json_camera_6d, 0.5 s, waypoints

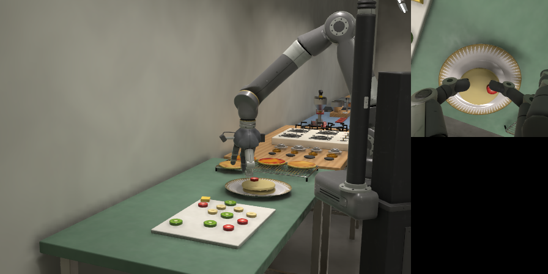R 151 136 1781, -1 98 21, -10 -21 97, 37, tips 0 -31 158, 30 125 157, 0 29 160, -30 123 159. Base. Camera 510, 1 -99 -17
{"arm": {"position": [0.151, 0.136, 1.781], "rotation": [-0.995, 0.009, -0.096, -0.096, -0.206, 0.974], "gripper": 0.037, "thumb": [0.000, -0.031, 0.158], "index": [0.030, 0.125, 0.157], "middle": [0.000, 0.029, 0.160], "ring": [-0.030, 0.123, 0.159]}, "base": [0.000, 0.000, 0.000]}

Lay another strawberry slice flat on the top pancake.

{"arm": {"position": [0.041, 0.171, 1.646], "rotation": [-0.888, -0.083, 0.452, 0.460, -0.168, 0.872], "gripper": 0.037, "thumb": [0.000, -0.032, 0.157], "index": [0.030, 0.124, 0.157], "middle": [0.000, 0.030, 0.160], "ring": [-0.030, 0.126, 0.156]}, "base": [0.000, 0.000, 0.000]}
